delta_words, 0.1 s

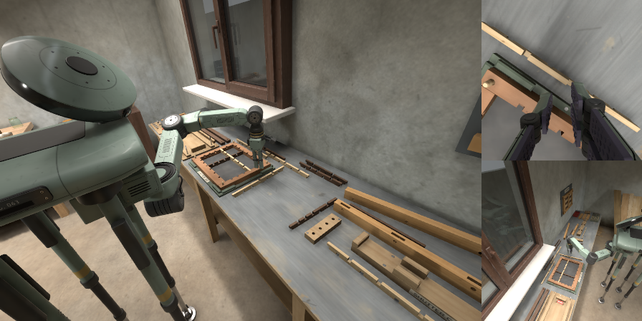R 24 570 896, 0 100 0, -34 0 -94, 21. Base. Camera 672, -6 52 85, 99 12 0

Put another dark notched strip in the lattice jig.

R right 34 near 47 ccw 9 B500500500
